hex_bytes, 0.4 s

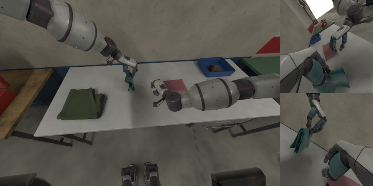R 111 582 451, -16 88 44, -17 -47 87, 22, tips 21 37 153, 30 79 154, 5 79 154. L -65 502 529, 2 100 0, -98 2 -20, 2, tips 21 -40 153, 30 -63 155, 7 -62 154. Base. Head -6 54. Camera 1486, 0 81 58, 100 0 0

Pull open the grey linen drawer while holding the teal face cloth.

800800800800800800D088008008008008008008008008007FC7F57B9800800800FFF800800800800800800800800800800800800800800
